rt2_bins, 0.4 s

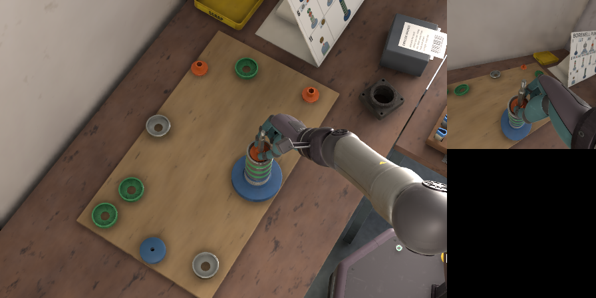R 544 -101 180, 45 21 -87, 42 -91 1, 7, tips 16 30 124, 16 59 126, 7 45 62, -10 43 56, -22 42 51. Camera 515 514 1500, 7 -41 -91, -98 -20 1

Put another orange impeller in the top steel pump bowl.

0 123 125 138 128 128 128 140 128 105 128 128 152 127 128 128 131 128 126 131 127 128 130
